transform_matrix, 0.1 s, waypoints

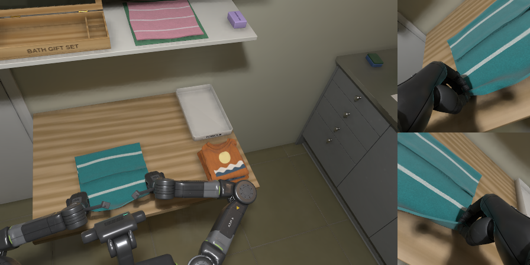R 507 -141 39, 4 6 -100, 100 6 5, 0, tips 17 46 121, 19 58 126, 4 52 123, -12 51 122, -27 53 109. L 487 119 39, 5 -4 -100, -100 -5 -5, 0, tips 17 -45 121, 20 -60 125, 4 -55 124, -12 -53 122, -28 -54 109. Base. Camera -150 -28 1244, 58 -26 -77, -31 -95 9
right matrix: -0.067 0.997 0.042 0.507 0.996 0.065 0.056 -0.141 0.053 0.045 -0.998 0.039; gripper: 0.000; thumb: 0.017 0.046 0.121; index: 0.019 0.058 0.126; middle: 0.004 0.052 0.123; ring: -0.012 0.051 0.122; little: -0.027 0.053 0.109
left matrix: 0.051 -0.998 0.048 0.487 -0.998 -0.053 -0.044 0.119 0.046 -0.046 -0.998 0.039; gripper: 0.000; thumb: 0.017 -0.045 0.121; index: 0.020 -0.060 0.125; middle: 0.004 -0.055 0.124; ring: -0.012 -0.053 0.122; little: -0.028 -0.054 0.109
base: 0.000 0.000 0.000

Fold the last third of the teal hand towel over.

right matrix: -0.062 0.998 0.033 0.518 0.997 0.061 0.055 -0.140 0.053 0.036 -0.998 0.056; thumb: 0.018 0.067 0.111; index: 0.020 0.039 0.118; middle: 0.004 0.048 0.121; ring: -0.012 0.050 0.122; little: -0.027 0.052 0.109
left matrix: 0.052 -0.998 0.041 0.498 -0.997 -0.054 -0.048 0.119 0.050 -0.038 -0.998 0.056; thumb: 0.019 -0.066 0.111; index: 0.020 -0.043 0.118; middle: 0.004 -0.050 0.122; little: -0.027 -0.055 0.109
